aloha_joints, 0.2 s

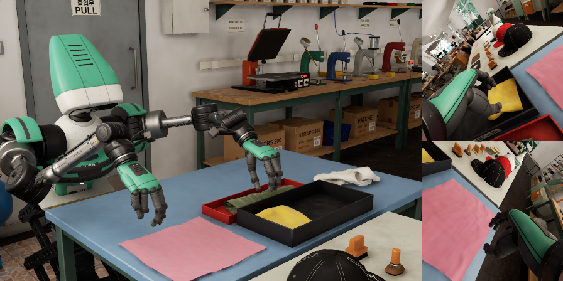R joints 98 17 -40 64 40 -89 20, 747 -137 107, 0 0 -100, 99 12 0, 42, tips 15 18 124, 24 76 125, 6 75 125, -10 40 66, -22 39 60. L joints 123 38 -93 69 70 -55 38, 788 223 113, 23 -2 -97, -97 -1 -23, 41, tips 15 -19 124, 23 -75 125, 6 -75 126, -10 -40 66, -21 -39 59. Torso joints 98. Base. Camera 1678 -725 555, -74 63 -23, 65 76 -1
[2.141, 0.669, -1.623, 1.196, 1.217, -0.965, 0.667, 0.43, 0.015, -0.019, 0.124, 0.023, -0.075, 0.125, 0.006, -0.075, 0.126, -0.010, -0.040, 0.066, -0.021, -0.039, 0.059, 1.706, 0.294, -0.694, 1.113, 0.698, -1.552, 0.344, 0.44, 0.015, 0.018, 0.124, 0.024, 0.076, 0.125, 0.006, 0.075, 0.125, -0.010, 0.040, 0.066, -0.022, 0.039, 0.060, 0.098, 0.000, 0.000, 0.000]

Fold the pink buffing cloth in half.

[2.148, 0.576, -1.597, 1.126, 1.275, -1.044, 0.615, 0.44, 0.015, -0.019, 0.124, 0.023, -0.075, 0.125, 0.006, -0.075, 0.126, -0.010, -0.040, 0.066, -0.021, -0.039, 0.059, 1.706, 0.294, -0.694, 1.113, 0.699, -1.551, 0.343, 0.44, 0.015, 0.018, 0.124, 0.024, 0.076, 0.125, 0.006, 0.075, 0.125, -0.010, 0.040, 0.065, -0.021, 0.039, 0.060, 0.098, 0.000, 0.000, 0.000]
